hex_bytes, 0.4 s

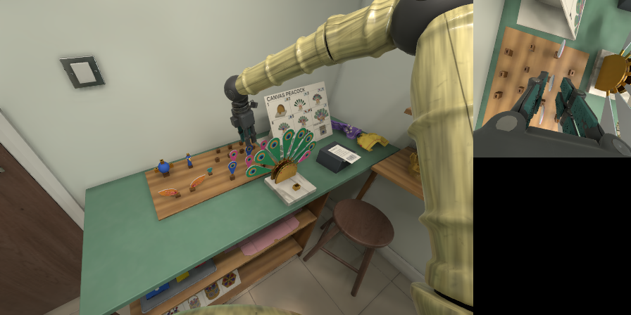R 50 451 688, 22 97 13, 50 0 -87, 26. Base. Head 0 39. Camera 597, 0 63 78, 100 0 0

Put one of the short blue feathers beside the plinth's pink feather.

7E07FC87C800800800C48800800800800800
